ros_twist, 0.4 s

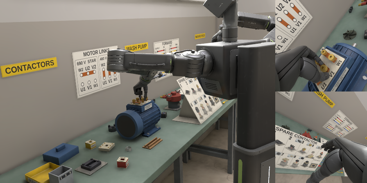R 383 -264 431, 0 0 -100, 100 0 0, 81, tips 13 -10 103, 18 89 104, 3 90 105, -11 90 102, -24 88 86. L 476 219 200, -1 -1 -100, -99 -12 2, 13, tips 13 -21 105, 13 -58 105, 5 -37 60, -8 -33 54, -18 -33 48. Base. Camera -809 971 599, 85 -48 -23, -50 -86 -7

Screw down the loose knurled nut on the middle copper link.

right_twist: {linear: {x: 0.001, y: -0.002, z: -0.001}, angular: {x: 0.00, y: 0.00, z: 0.00}}
right_gripper: {position: 0.081}
right_thumb: {thumb_x: 0.000, thumb_y: 0.000, thumb_z: 0.000}
right_index: {index_x: 0.000, index_y: 0.000, index_z: 0.000}
right_middle: {middle_x: 0.000, middle_y: 0.000, middle_z: 0.000}
right_ring: {ring_x: 0.000, ring_y: 0.000, ring_z: 0.000}
right_little: {little_x: 0.000, little_y: 0.000, little_z: 0.000}
left_twist: {linear: {x: 0.001, y: -0.010, z: -0.005}, angular: {x: -0.03, y: 0.01, z: 1.51}}
left_gripper: {position: 0.013}
left_thumb: {thumb_x: 0.000, thumb_y: 0.000, thumb_z: 0.000}
left_index: {index_x: 0.000, index_y: 0.000, index_z: 0.000}
left_middle: {middle_x: 0.001, middle_y: 0.000, middle_z: 0.003}
left_ring: {ring_x: 0.000, ring_y: 0.001, ring_z: 0.003}
left_little: {little_x: -0.001, little_y: 0.000, little_z: 0.005}
cmd_vel: {linear: {x: 0.000, y: 0.000}, angular: {z: 0.000}}
